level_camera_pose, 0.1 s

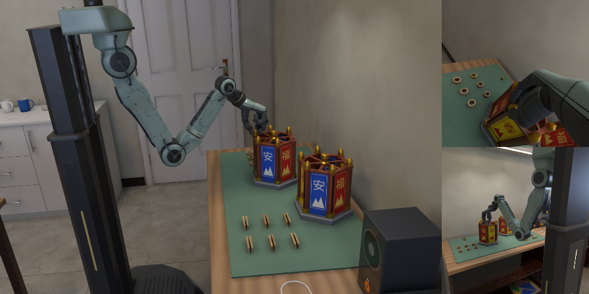R 113 542 1491, 6 100 2, 91 -6 41, 11, tips 20 41 147, 32 69 149, 8 73 150, -13 52 67. Base. Camera 774, -3 38 92, 100 7 0
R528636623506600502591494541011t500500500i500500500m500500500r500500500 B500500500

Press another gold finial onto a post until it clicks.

R528635623505600502591494541000t503532487i497485494m499482492
